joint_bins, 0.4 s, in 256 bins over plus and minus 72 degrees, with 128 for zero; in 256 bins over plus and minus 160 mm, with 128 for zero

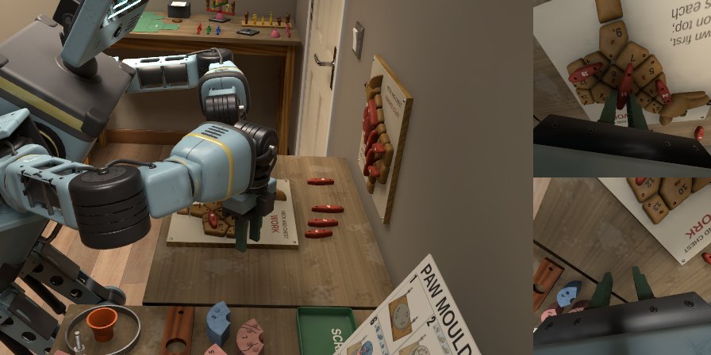R joints 142 50 -105 108 103 -87 92, 494 -250 83, 0 0 -100, 59 81 0, 35. L joints 128 9 -90 99 88 -86 64, 466 -50 60, 15 -8 -98, 44 90 0, 18. Torso joints 350. Camera 465 -1131 695, 6 88 -47, 100 -4 6

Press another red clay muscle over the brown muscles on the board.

128 128 128 128 128 128 128 81 127 128 127 128 126 129 128 0 128
